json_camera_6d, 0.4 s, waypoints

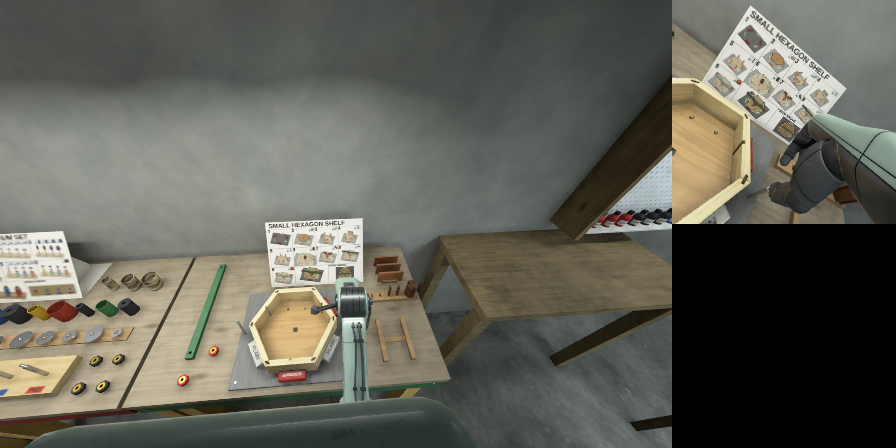R 26 285 787, 2 76 65, 0 -65 76, 17, tips 19 31 149, 20 81 150, 8 52 89, -13 48 79. Base. Head 86 42. Camera 902, 0 -74 -67
{"arm": {"position": [0.026, 0.285, 0.787], "rotation": [-1.000, 0.015, 0.016, 0.003, -0.648, 0.762], "gripper": 0.017, "thumb": [0.019, 0.031, 0.149], "index": [0.020, 0.081, 0.150], "middle": [0.008, 0.052, 0.089], "ring": [-0.013, 0.048, 0.079]}, "base": [0.000, 0.000, 0.000], "head": [1.501, 0.733]}

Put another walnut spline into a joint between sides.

{"arm": {"position": [0.125, 0.244, 0.832], "rotation": [-0.993, 0.102, 0.062, -0.017, -0.632, 0.775], "gripper": 0.017, "thumb": [0.020, 0.031, 0.149], "index": [0.020, 0.081, 0.150], "middle": [0.007, 0.052, 0.089], "ring": [-0.013, 0.048, 0.080]}, "base": [0.000, 0.000, 0.000], "head": [1.500, 0.733]}
